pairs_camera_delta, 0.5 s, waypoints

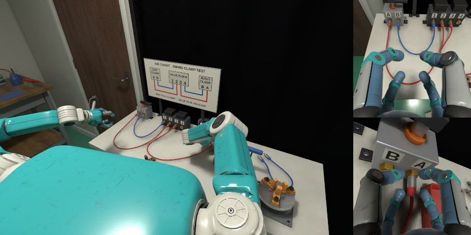R 204 116 1011, 67 11 73, 56 56 -61, 37, tips 0 -24 123, 23 0 123, 0 26 123, -26 0 123. L -342 4 923, 46 5 88, 77 -52 -38, 37, tips 0 25 123, 25 0 123, 0 -25 123, -25 0 123. Base. Camera 719, -4 -83 -55

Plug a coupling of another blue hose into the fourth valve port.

R: position x=-6 y=-34 z=-82 rotation rx=+2.5 ry=-5.2 rz=+0.3 grip=+1 thumb thumb_x=+0 thumb_y=-1 thumb_z=+0 index index_x=+2 index_y=+0 index_z=+0 middle middle_x=+0 middle_y=-1 middle_z=+0 ring ring_x=+0 ring_y=+0 ring_z=+1 | L: position x=+0 y=+0 z=-1 rotation rx=-0.1 ry=+0.2 rz=+0.0 thumb thumb_x=+0 thumb_y=+0 thumb_z=+0 index index_x=+0 index_y=+0 index_z=+0 middle middle_x=+0 middle_y=-1 middle_z=+0 ring ring_x=+0 ring_y=+0 ring_z=+0 | base forward=+0 left=+0 turn_left=+0.0
